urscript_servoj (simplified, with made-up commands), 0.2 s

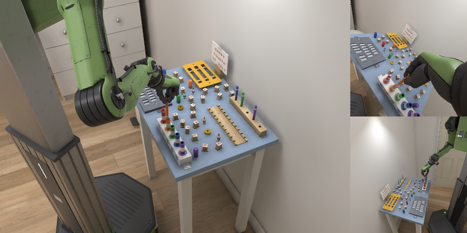R joints -49 37 129 -45 44, 241 -273 196, 0 3 -100, 99 -14 -1, 1, tips 16 38 124, 24 56 126, 6 53 125, -10 41 61. Torso joints 927. Base. Camera -436 -815 927, 58 44 -69, 57 -82 -4
servoj([-0.8515, 0.6413, 2.2549, -0.7855, 0.7748])
rq_move(252)
set_thumb([0.016, 0.038, 0.124])
set_index([0.024, 0.056, 0.126])
set_middle([0.006, 0.053, 0.125])
set_ring([-0.010, 0.041, 0.061])
set_torso([0.927])
set_base([0.000, 0.000, 0.0000])

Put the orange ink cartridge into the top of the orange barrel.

servoj([-0.8455, 0.6261, 2.2430, -0.7809, 0.7641])
rq_move(254)
set_thumb([0.016, 0.043, 0.123])
set_index([0.023, 0.053, 0.125])
set_middle([0.006, 0.052, 0.125])
set_base([0.000, 0.000, 0.0003])
